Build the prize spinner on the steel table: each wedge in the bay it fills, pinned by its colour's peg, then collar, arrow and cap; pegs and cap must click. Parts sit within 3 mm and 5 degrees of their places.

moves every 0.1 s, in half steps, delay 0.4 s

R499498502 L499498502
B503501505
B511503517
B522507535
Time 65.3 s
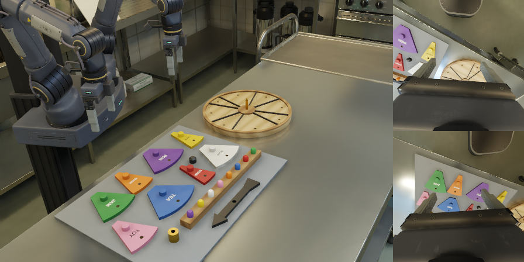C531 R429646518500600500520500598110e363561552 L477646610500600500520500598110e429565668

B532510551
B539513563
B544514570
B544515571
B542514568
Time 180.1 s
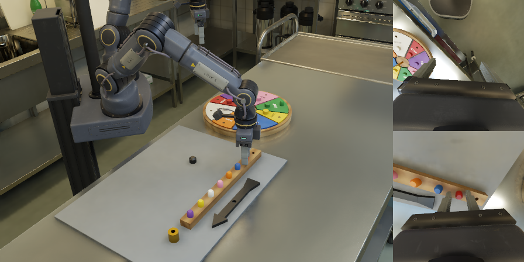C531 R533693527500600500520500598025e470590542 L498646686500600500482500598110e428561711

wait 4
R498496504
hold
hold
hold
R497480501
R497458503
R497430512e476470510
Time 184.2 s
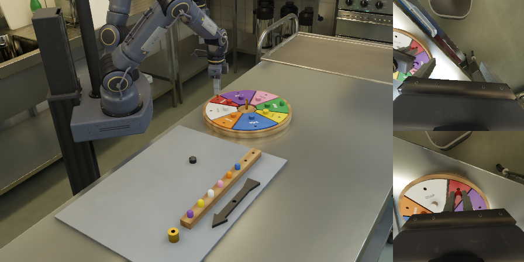C531 R514686636500600500520500598016e482579584 L498646686500600500482500598110e428561711

hold
R499498497
R499500497
hold
hold
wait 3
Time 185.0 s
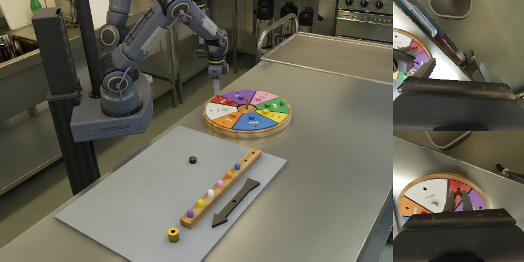C531 R514687636500600500520500598016e482579584 L498646686500600500482500598110e428561711

hold
R498500499
R498506499
R497510501
R497512501
R498510499
R498510499
R498510499
R498512499
R498514499
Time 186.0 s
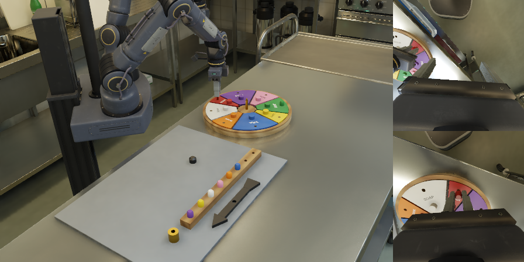C531 R514689636500600500520500598016e483580585 L498646686500600500482500598110e428561711

R498514499
R498514499
R498516499
R498518499
R498520499
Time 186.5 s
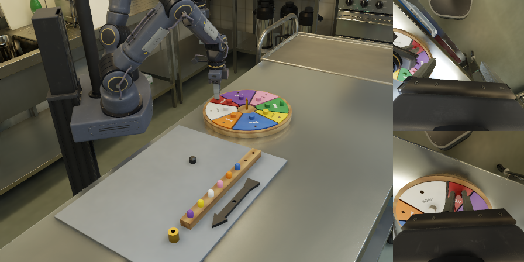C531 R514692636500600500520500598016e484581585 L498646686500600500482500598110e428561711

hold
R498516499
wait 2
R498506499
R498500499500500500515
R498498499
hold
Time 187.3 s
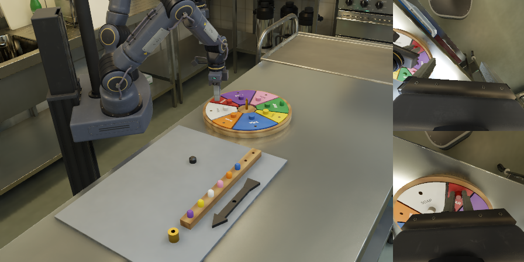C531 R514693636500600500519500598016e485581586 L498646686500600500482500598110e429561711

hold
hold
hold
hold
hold
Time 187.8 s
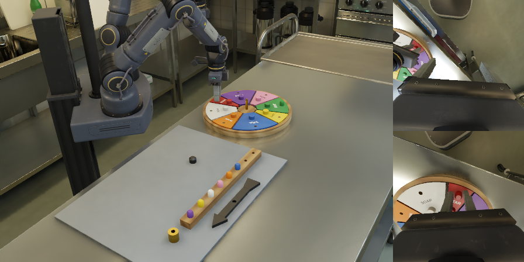C531 R514693636500600500519500598031e485581586 L498646686500600500482500598110e428561711

R497480501
R499460497500500500503
R501442483
R502440460
R505450431e459480442
R508466408
R509484394
R507492388
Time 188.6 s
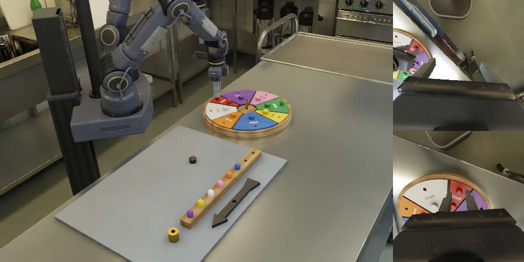C531 R514685633500600500519500598034e479576581 L498646686500600500482500598110e428561711

R507498388
R510500387
R510500392
R508498391
R509498389
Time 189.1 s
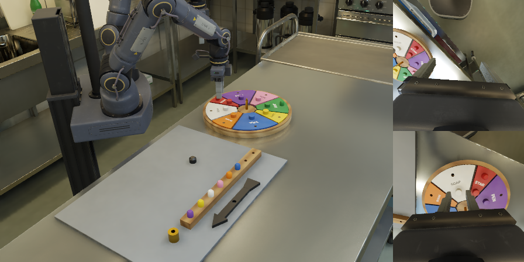C531 R517678609500600500519500598034e468573566 L498646686500600500482500598110e428561711

R508498391
R510498392
R508500391e487510469
R508500391
R508500391
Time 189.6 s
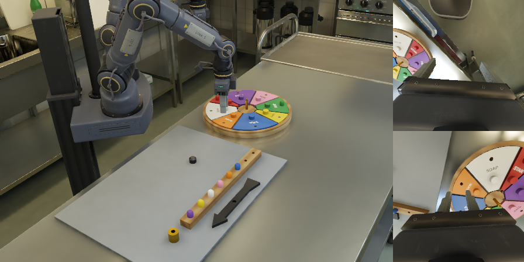C531 R520679580500600500519500598034e460572558 L498646686500600500482500598110e428561711

R509498389
R509498389
R507500393
R507504393
R508510402
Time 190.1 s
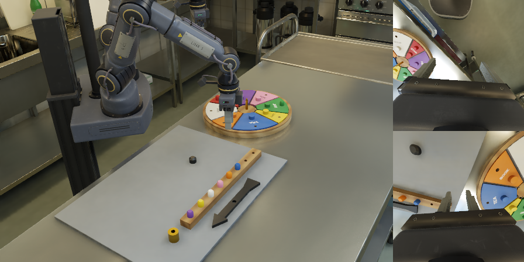C531 R523679552500600500519500598034e458575551 L498646686500600500482500598110e428561711

R506516416
R505524435
R502528458
R500522478
R499514493
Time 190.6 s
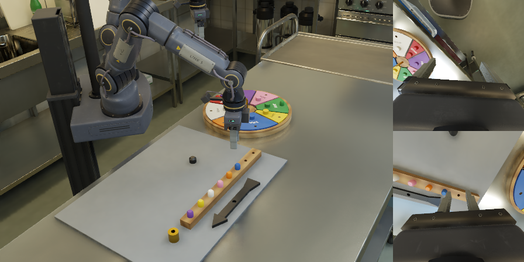C531 R525680525500600500519500598034e461582544 L498646686500600500482500598110e428561711

R498506499
hold
hold
hold
hold
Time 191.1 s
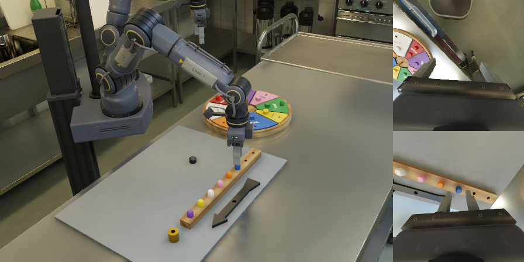C531 R526686517500600500519500598034e463586541 L498646686500600500482500598110e428561711

Re496502494
R498496504
hold
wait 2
R497510501
R496524500
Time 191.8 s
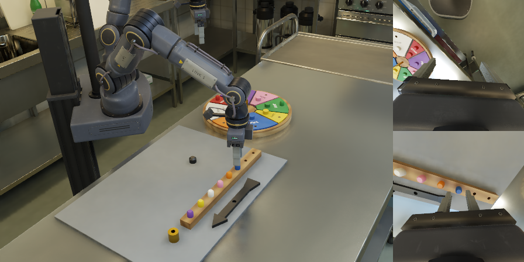C531 R526686517500600500520500598034e463587540 L498646686500600500482500598110e428561711

R495532502
R497530501
R499518502
hold
hold
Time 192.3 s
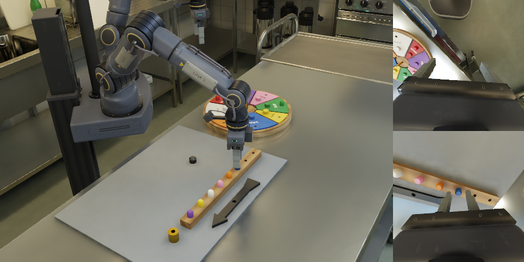C531 R526690517500600500519500598034e464588539 L498646686500600500482500598110e428561711

R497496501500500500465
hold
hold
hold
hold
hold
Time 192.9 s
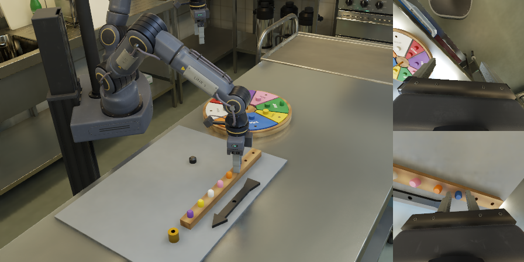C531 R526693517500600500519500598031e465589539 L498646686500600500482500598110e428561711

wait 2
R497478501
R498454504
R503430514
R507418529
R516426556
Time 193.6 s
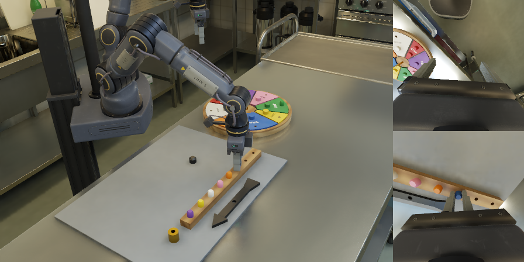C531 R526692517500600500519500598016e464589539 L498646686500600500482500598110e428561711

R525446582
R532470602
R534486607
R534496611
R533498609e528504522
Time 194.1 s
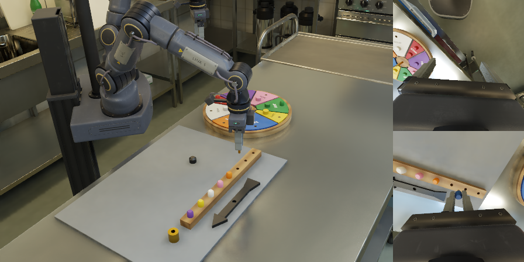C531 R529675528500600500519500598016e461581546 L498646686500600500482500598110e428561711

R533498609
R534500611
R532506606
R529514597
R524524579
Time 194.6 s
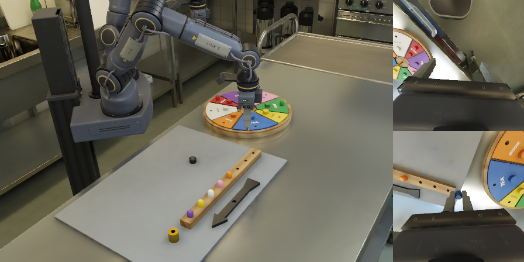C531 R538674555500600500520500598016e468580553 L498646686500600500482500598110e428561711

R520532562
R512542539
R505546519
R498536506
R497522501
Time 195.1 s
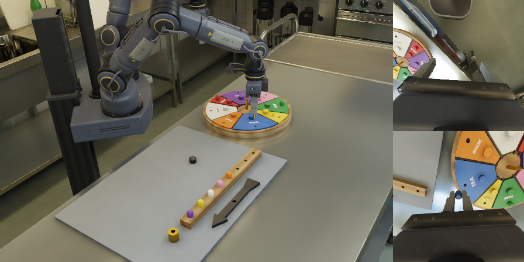C531 R546679578500600500519500598016e478584560 L498646686500600500482500598110e428561711

hold
hold
R497498501
hold
hold
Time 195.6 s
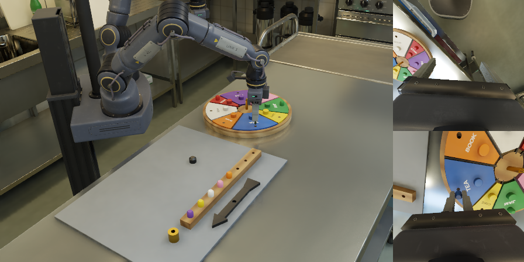C531 R547686580500600500519500598016e482587561 L498646686500600500482500598110e428561711

R497502501
R497508501
R496512500
R498510499
R498510499
R497510501
R497510501
R497512501
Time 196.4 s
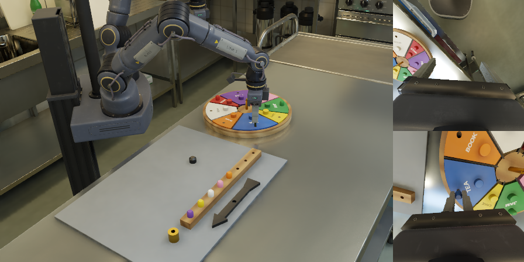C531 R546688580500600500519500598016e483588561 L498646686500600500482500598110e428561711

R497514501
R497514501
R497514501
R497516501
R497520501
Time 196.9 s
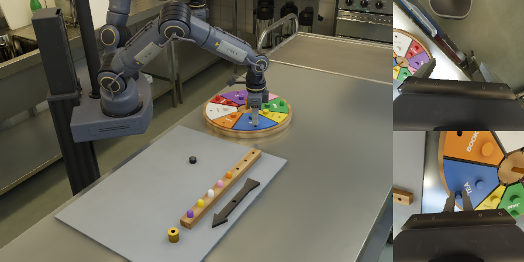C531 R546691580500600500519500598016e484589561 L498646686500600500482500598110e428561711

R497522501
hold
hold
R497506501
R497500501500500500515e499504493
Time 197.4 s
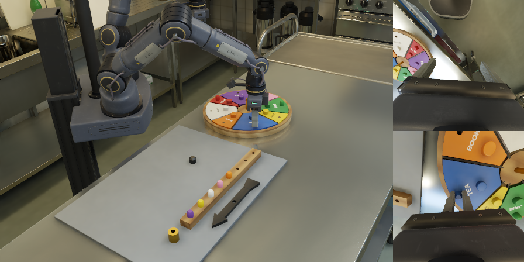C531 R546693580500600500520500598017e485590561 L498646686500600500482500598110e428561711

R497498501
hold
hold
hold
hold
hold
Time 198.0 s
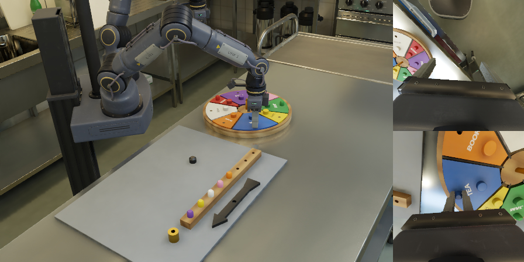C531 R546693580500600500520500598028e484590560 L498646686500600500482500598110e428561711

hold
R498500499
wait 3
R497478501500500500503
R497456497
R491438481
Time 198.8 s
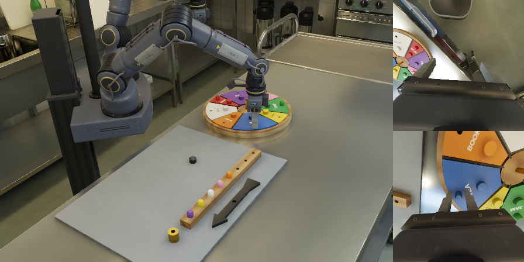C531 R546693580500600500520500598031e484590560 L498646686500600500482500598110e428561711

R482436460
R470450431
R462468409
R458484396
R458492392
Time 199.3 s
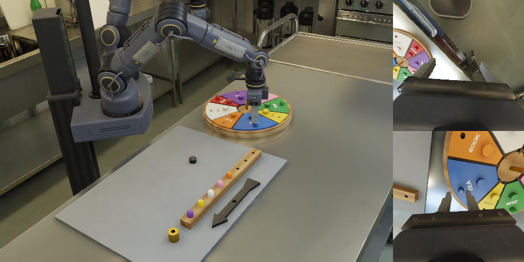C531 R545683576500600500520500598034e479585559 L498646686500600500482500598110e428561711

R458498392
R456500391
R456498391
R455498393
R457500394e472508467
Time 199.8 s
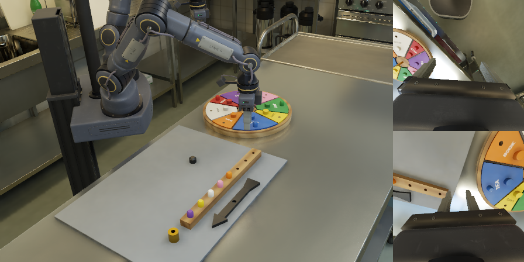C531 R535679550500600500519500598034e467581551 L498646686500600500482500598110e428561711

R457502394
R461510402
R464516414
R472524437
R481526457
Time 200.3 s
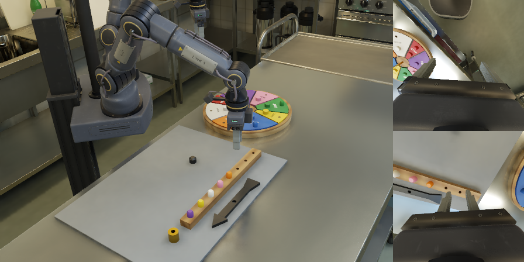C531 R525679523500600500520500598034e459582543 L498646686500600500482500598110e428561711

R489522478
R495516491
R498508499
hold
hold
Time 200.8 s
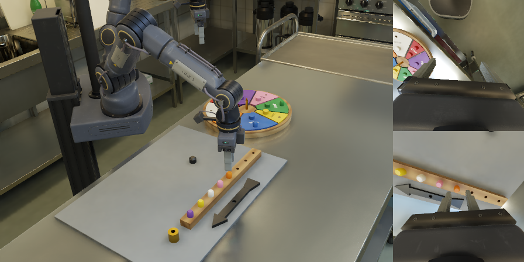C531 R519685507500600500520500598034e459586538 L498646686500600500482500598110e428561711

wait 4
R497496503
hold
hold
R499498502
R499500502
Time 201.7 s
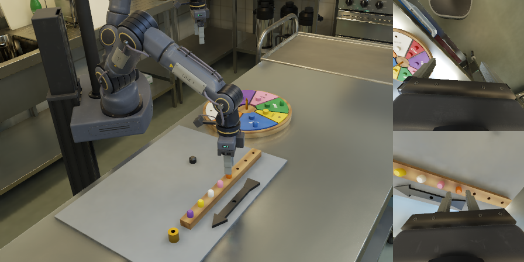C531 R519686507500600500520500598034e459587537 L498646686500600500482500598110e428561711

R497510501
R497522501
R497530501
R497532501
R497520501
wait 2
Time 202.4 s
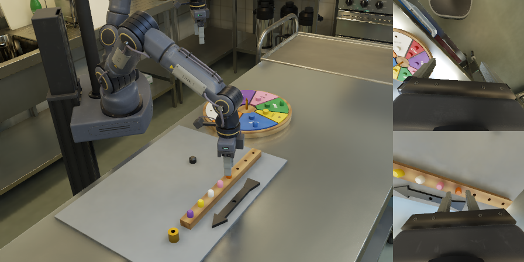C531 R519689507500600500520500598034e460588537 L498646686500600500482500598110e428561711

R498498504500500500465
hold
hold
hold
hold
hold
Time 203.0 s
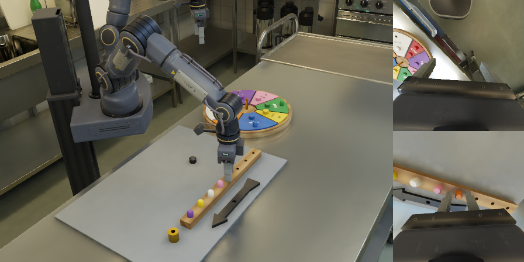C531 R519693507500600500520500598034e461590536 L498646686500600500482500598110e428561711

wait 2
R497476501
R497452503
R498426514
R498416532
R499428565
